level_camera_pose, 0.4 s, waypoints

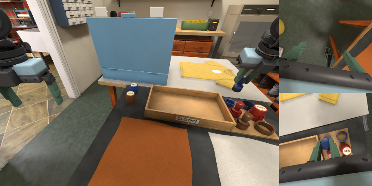R 394 222 396, 9 94 33, 97 -1 -24, 23. L -303 225 271, 0 100 0, 100 0 9, 110. Base. Camera 1177, 0 59 81, 100 0 0
R599556349509594533597499476023 L424556318500600500600500509110 B500500500

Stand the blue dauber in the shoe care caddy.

R599572349509594532597499476013
